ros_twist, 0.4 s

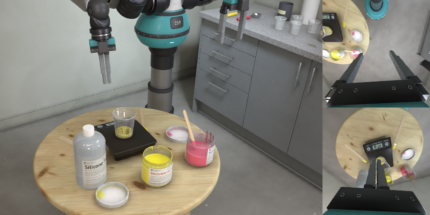R 204 -394 202, 20 0 -98, 43 90 9, 3. L 399 -36 349, 0 0 -100, 0 100 0, 80. Camera 1187 -949 744, -68 55 -50, 60 79 5

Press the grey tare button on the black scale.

right_twist: {linear: {x: -0.009, y: -0.076, z: -0.208}, angular: {x: 0.04, y: -0.13, z: -0.33}}
right_gripper: {position: 0.000}
left_twist: {linear: {x: 0.000, y: 0.000, z: 0.000}, angular: {x: 0.00, y: 0.00, z: 0.00}}
left_gripper: {position: 0.080}
